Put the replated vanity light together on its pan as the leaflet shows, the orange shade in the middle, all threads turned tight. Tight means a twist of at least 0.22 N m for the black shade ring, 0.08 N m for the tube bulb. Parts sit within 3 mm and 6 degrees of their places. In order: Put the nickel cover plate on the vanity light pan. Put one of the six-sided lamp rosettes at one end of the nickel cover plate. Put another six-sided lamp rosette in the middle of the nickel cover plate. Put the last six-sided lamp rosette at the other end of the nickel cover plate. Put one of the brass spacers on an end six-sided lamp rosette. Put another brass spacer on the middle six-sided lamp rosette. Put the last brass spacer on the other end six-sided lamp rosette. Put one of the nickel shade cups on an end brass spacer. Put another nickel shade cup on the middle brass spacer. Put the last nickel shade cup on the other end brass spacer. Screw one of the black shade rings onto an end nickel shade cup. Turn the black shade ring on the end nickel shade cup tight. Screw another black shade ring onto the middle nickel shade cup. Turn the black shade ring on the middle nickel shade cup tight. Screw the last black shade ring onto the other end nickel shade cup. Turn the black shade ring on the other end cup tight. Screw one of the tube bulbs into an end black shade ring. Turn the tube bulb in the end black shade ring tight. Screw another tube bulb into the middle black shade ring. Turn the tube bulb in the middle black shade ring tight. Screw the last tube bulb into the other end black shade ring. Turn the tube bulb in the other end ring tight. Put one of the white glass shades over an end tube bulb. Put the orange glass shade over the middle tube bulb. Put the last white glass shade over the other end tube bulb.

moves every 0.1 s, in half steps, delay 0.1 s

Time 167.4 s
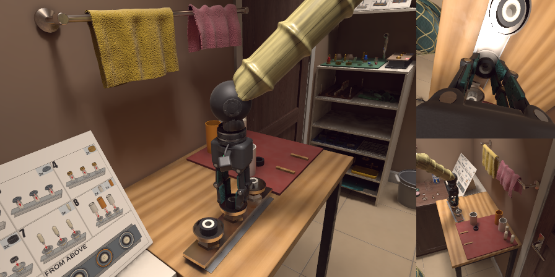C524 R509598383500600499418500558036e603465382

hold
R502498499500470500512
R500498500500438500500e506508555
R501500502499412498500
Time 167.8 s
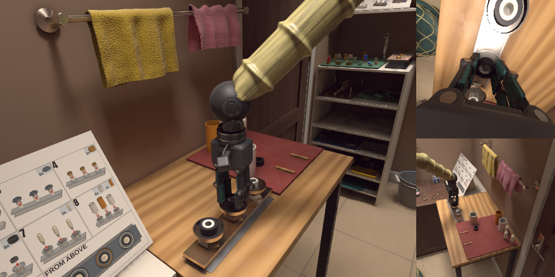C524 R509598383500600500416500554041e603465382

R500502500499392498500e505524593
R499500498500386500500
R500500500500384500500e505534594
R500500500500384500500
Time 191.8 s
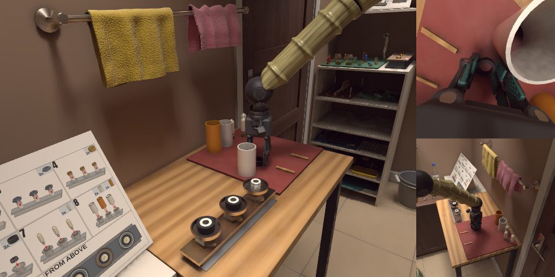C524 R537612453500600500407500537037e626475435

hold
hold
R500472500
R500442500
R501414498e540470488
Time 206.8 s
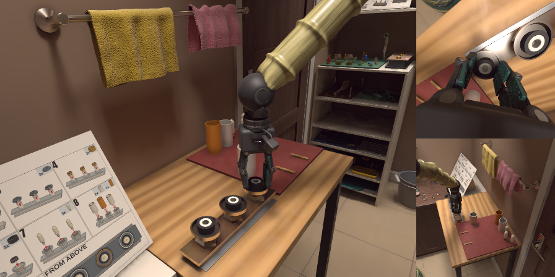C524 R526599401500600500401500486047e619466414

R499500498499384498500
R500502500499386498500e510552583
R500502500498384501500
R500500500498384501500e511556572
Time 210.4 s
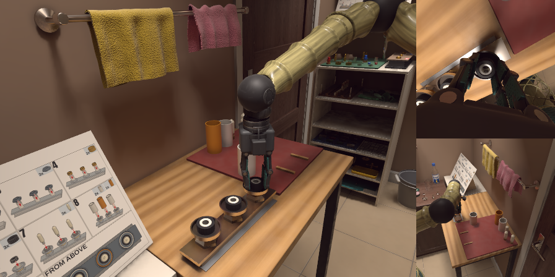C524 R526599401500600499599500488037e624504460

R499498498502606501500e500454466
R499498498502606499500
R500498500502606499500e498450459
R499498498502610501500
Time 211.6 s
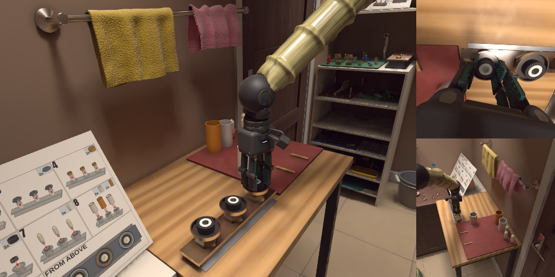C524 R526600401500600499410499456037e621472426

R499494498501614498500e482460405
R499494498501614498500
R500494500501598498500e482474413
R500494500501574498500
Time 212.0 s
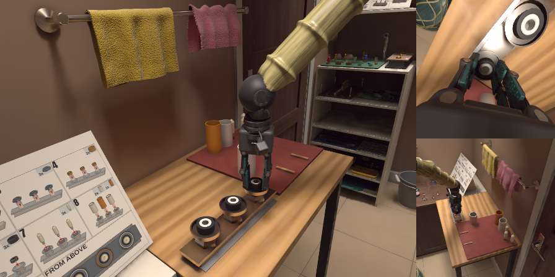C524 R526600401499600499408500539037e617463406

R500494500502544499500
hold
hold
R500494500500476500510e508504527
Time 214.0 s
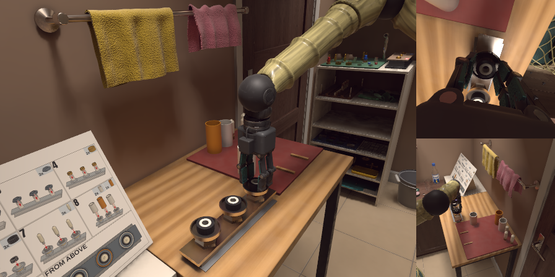C524 R526599401500600500575500434047e624495454

R500500500500394500500
R500502500500396500500e500544529
R502500499500394500500
R500500500500394500500e499542525
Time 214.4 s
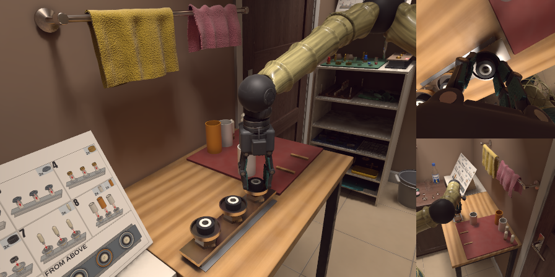C524 R526599401500600500600500509047e624504461

R499500498500394500500
R499502498500396500500e498538520
R501500498499398498500
R500500500499398498500e498534515
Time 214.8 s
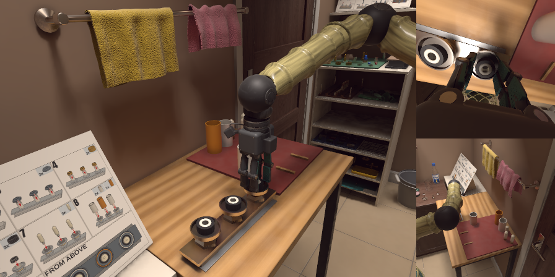C524 R526599401500600500562500578047e624513466

R500500500500412500500
R500500500500432500478e499524511
R500500500500458500500
hold
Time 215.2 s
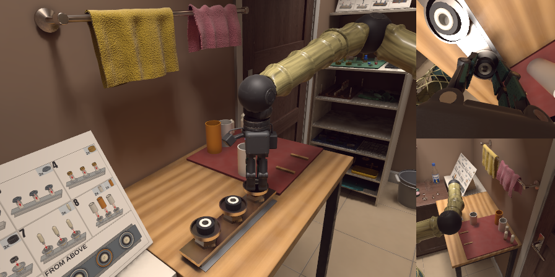C524 R526599401500600500506500600037e624519468

R500502500500498500500
hold
hold
R500502500500538500500
R500502500500576500500e502478491
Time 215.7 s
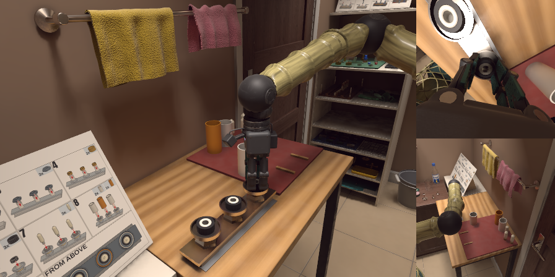C524 R526599401500600500507500600037e624520469

R500502500500594500500
R500502500500600500500e502470485
R500502500500602500500
R500502500500604500500e501466483
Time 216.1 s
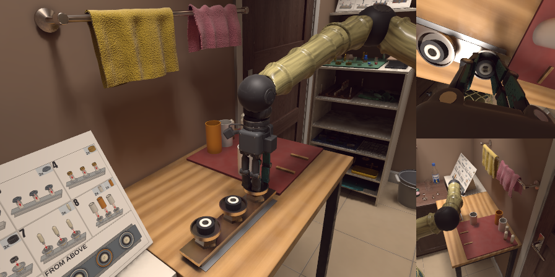C524 R526599401500600499571500570037e624514466

R500500500502606499500
R500500500502606499500e499462477
R500500500502606499500
R500500500502606499500e498458471
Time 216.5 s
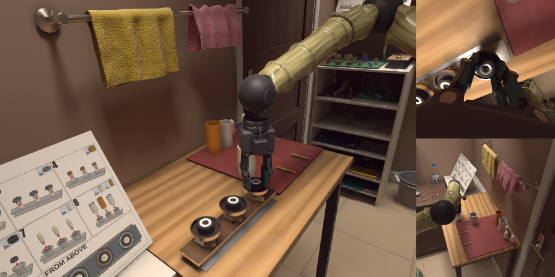C524 R526599401500600499600500497037e624506462

R500500500502606499500
R500500500502606499500e498454465
R500500500502606499500
R500500500502606499500e496452457
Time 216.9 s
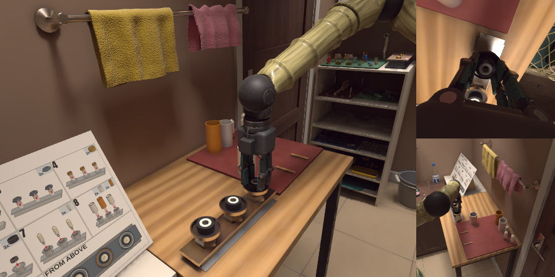C524 R526599401500600499566500425037e624496455

R500500500502608499500
R500500500502610499500e495448447
R500500500502610499500
R500498500502614499500e491446436
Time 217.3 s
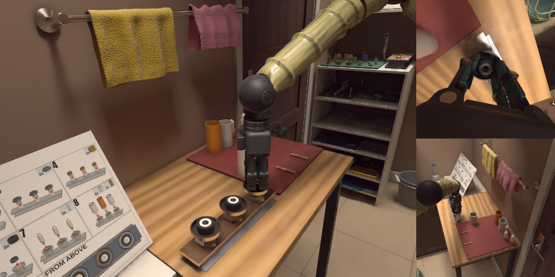C524 R526599401500600499489499401037e623485445

R502498499502616499500
R502498499502614499500
R501498498502616499500e487450416
R499498498502608499500
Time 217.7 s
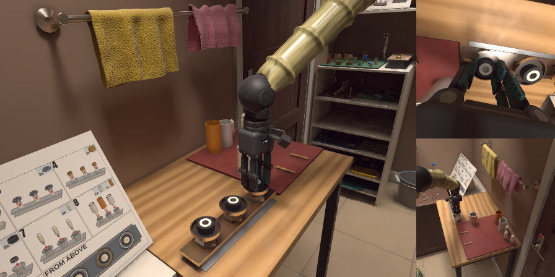C524 R526600401500600499416499445037e621474430

R500498500500594500500
R500498500502578499500e489472436
R500496500502562499500
R500496500500554500500
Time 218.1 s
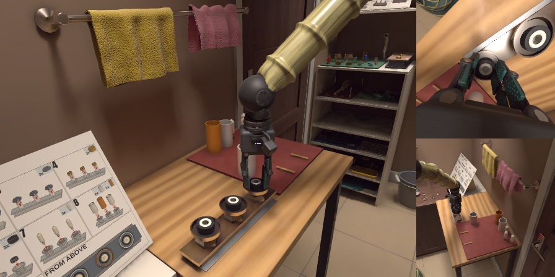C524 R526600401500600500401500510037e619466414

R499496498500552500500
R499496498502536499500
hold
hold
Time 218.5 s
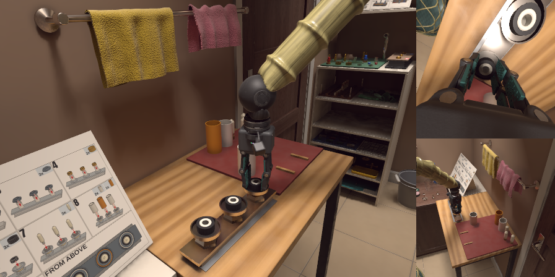C524 R526600401500600500408500540037e617463405

R500496500500514500500
R500496500500524500500
R499496498500518500500e498496492
hold
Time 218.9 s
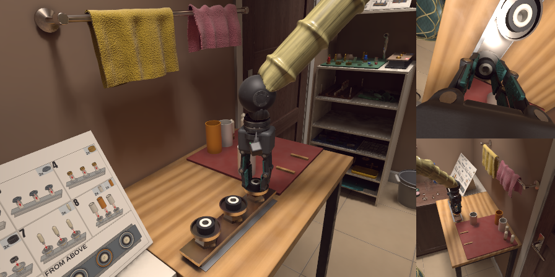C524 R526600401500600500413500548037e616462402

R500496500500504500500
hold
R500496500500502500514
hold
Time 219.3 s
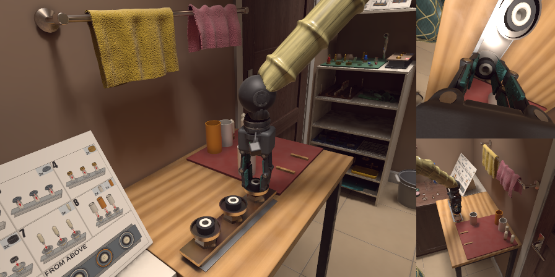C524 R526600401500600500413500550037e616462403

hold
hold
hold
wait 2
R499476504
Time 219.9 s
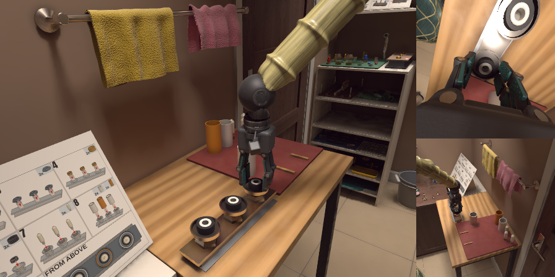C524 R526599401500600500414500550051e616462402

R500452515500498500500
R505442544500490500500
R508450575499484498500e542502556
R505470594499480498500e536514573
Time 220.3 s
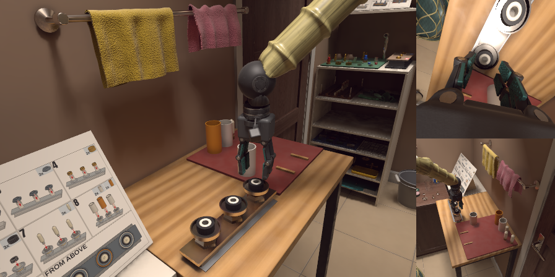C524 R526591406500600500412500547051e622460405

R506486603500478500497e528520573
R506490605500478500500e526522572
R506494605502478499500e525526568
R507496607502478499500
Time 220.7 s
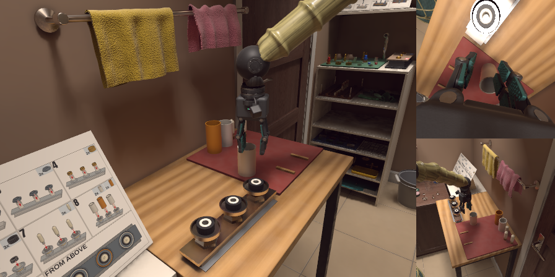C524 R528586427500600499405500532048e629464421

R506494605500478500500
R506494605500476500500e523532562
R506494605502476499496e522534560
R507496607502478499500e519536557
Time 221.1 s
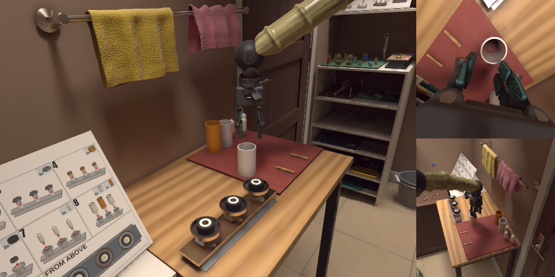C524 R529584451500600499401500515048e634471436

R506494605502478499500e517536551
R508494602502478499500e514538548
R508494602500478500495
R506496605500478500500
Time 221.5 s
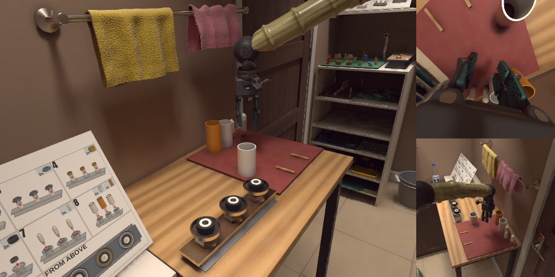C524 R531583475500600500400500498044e638479448

R504494605502478501500
R506494603502478501500e503544539
R506492605502476499500e501548539
R506494605500476500500e494548535
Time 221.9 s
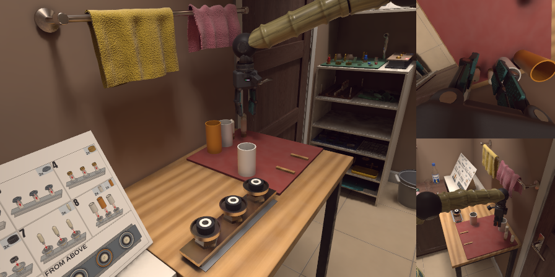C524 R532582498500600499402500481039e639489457

R506498603500478500500e488550531
R506506590502480499500e485548525
R505516574502484501500e486544523
R501526544502492501500
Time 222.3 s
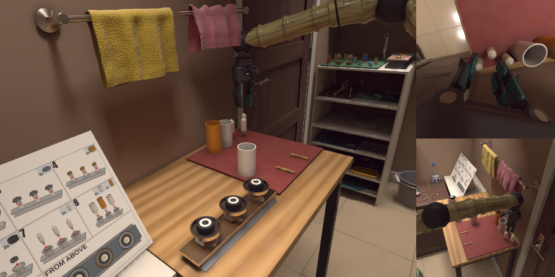C524 R533581521501600499407500464039e637500465

R499530517502496499500
R498520499
hold
hold
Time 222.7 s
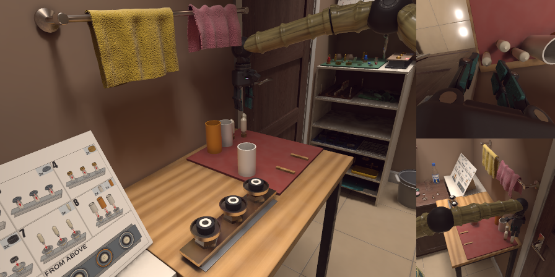C524 R534587527501600499409500460039e635505467

hold
hold
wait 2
R499496498
hold
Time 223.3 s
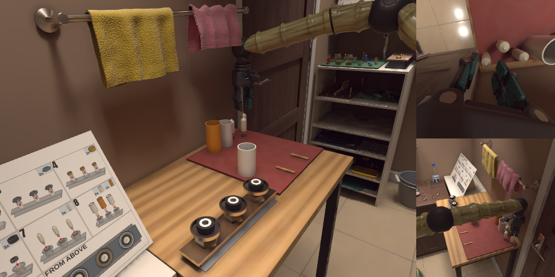C524 R534587527500600500408500460039e635505467

hold
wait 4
R499520498
R498542499501500502500
R498556499
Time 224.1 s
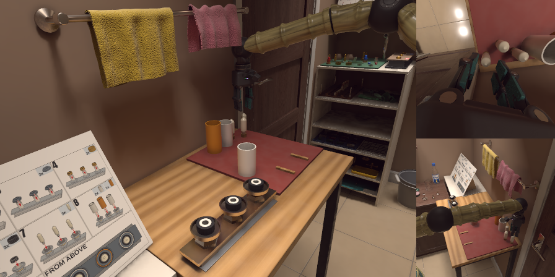C524 R534588526500600500408500460039e635506467

R500556500
R501548498e497522511
R501536498e499518511
R500520500
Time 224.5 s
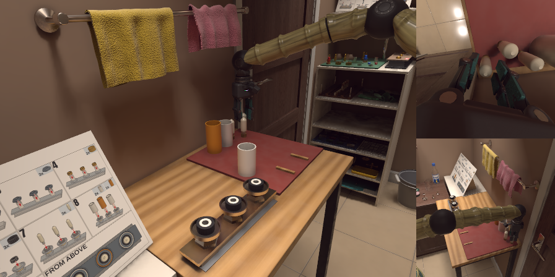C524 R533600526500600500408500460039e634510469

hold
hold
R501496498500500500474
hold
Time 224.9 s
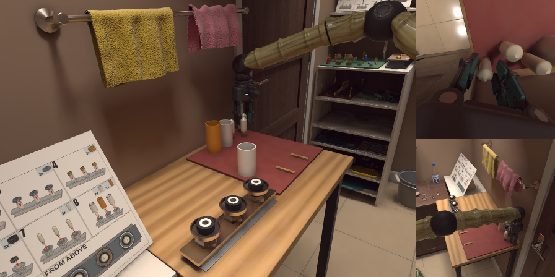C524 R533603527500600500408500460039e634511469

hold
R499500498
hold
hold
R499472498
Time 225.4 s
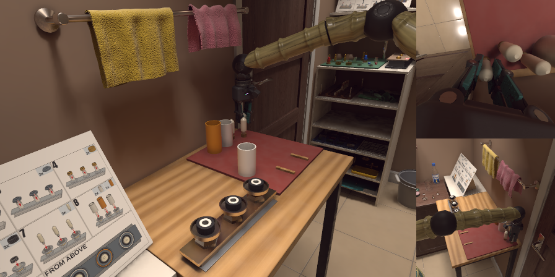C524 R533603527500600500408500460022e634511469

R499442498
R497412490500494500500
R496400480500486500500e512464486
R490400461500474500500e516460483
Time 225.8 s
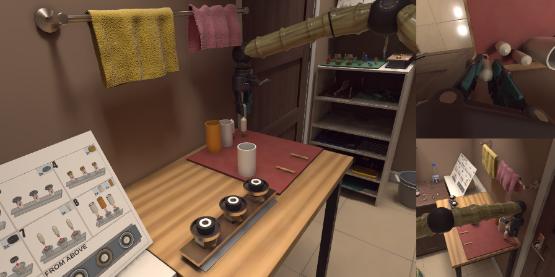C524 R533589525499600500410499457022e635506467

R487410443499460498500e513460481
R481426424501446498500e513462481
R477444409500434500500
R476462401498428501500
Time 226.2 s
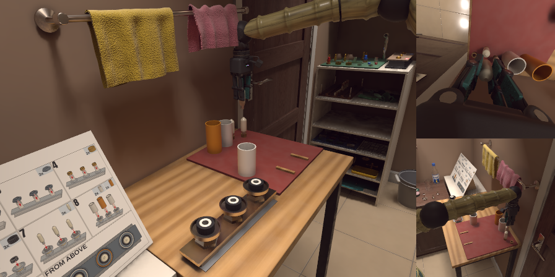C524 R530571511500600501430500429022e639497463

R476474399498426499500
R476486399499426498500e504490493
R475496397498426499500e501498498
R475502397498426501500e498498499
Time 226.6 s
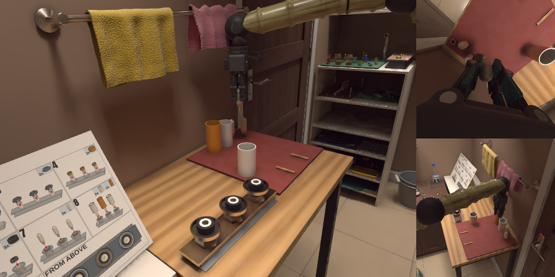C524 R525566489500600501480501402022e641492460

R475504397498426501500e493500498
R475508397498426501500e489504497
R475510397498426501500e482506497
R476510399500426500500e478508496
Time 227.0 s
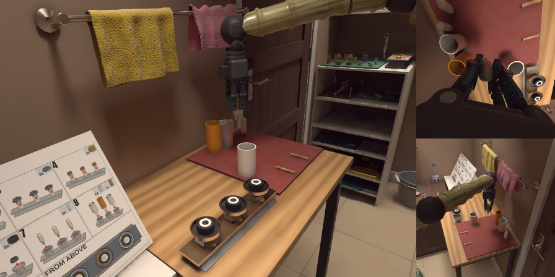C524 R519567466500600500536501407022e639492460

R475510397499426498500e473508493
R475510397498426499500e470510492
R475510395498424501500e469510493
R477512396498424501500e466512491
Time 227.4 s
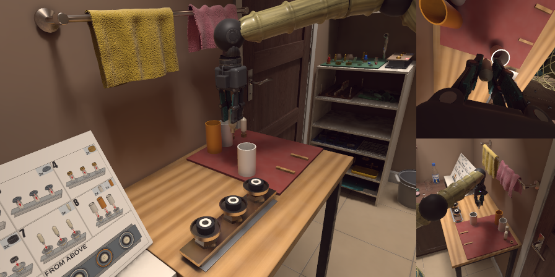C524 R514570444500600501581500441022e633493458

R478510398498426501500e461512489
R475510397498426501500e458516485
R475510397500426500500e453516483
R476512399500426500500e451518481
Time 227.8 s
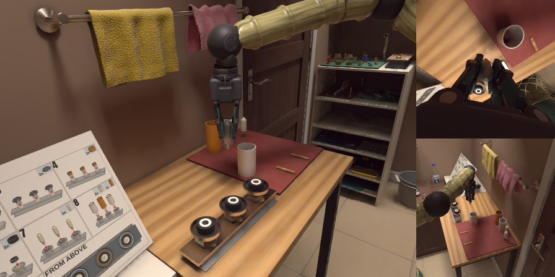C524 R509572421500600500600500495022e625496455

R476512399498426501500e449518478
R476510399498426501500e449520476
R475510397500426500500e446520472
R477510396500426500500e443522469
